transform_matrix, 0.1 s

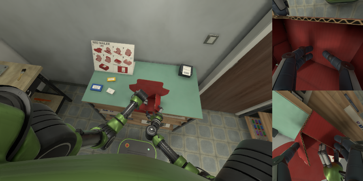R 413 -79 77, 71 18 -68, -54 75 -38, 92, tips 0 -57 145, 12 52 147, -12 52 147. L 484 10 28, 19 -39 -90, 6 92 -38, 24, tips 0 22 146, 12 -20 147, -12 -20 147. Base. Camera 92 8 935, 49 8 -87, 17 -99 0
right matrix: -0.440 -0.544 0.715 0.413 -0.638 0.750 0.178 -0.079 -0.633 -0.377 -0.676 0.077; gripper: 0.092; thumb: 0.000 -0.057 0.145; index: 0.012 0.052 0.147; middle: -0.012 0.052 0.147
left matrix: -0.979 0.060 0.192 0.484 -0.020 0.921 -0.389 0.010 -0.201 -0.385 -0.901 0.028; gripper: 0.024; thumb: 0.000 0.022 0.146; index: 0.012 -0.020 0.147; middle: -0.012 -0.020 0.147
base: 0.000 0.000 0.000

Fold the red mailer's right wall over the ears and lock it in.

right matrix: -0.393 -0.621 0.678 0.412 -0.603 0.731 0.321 -0.074 -0.695 -0.283 -0.661 0.067; gripper: 0.080; thumb: 0.000 -0.049 0.146; index: 0.012 0.047 0.147; middle: -0.012 0.050 0.146
left matrix: -0.982 0.055 0.180 0.481 -0.021 0.919 -0.394 0.012 -0.187 -0.391 -0.901 0.015; gripper: 0.050; thumb: 0.000 0.048 0.149
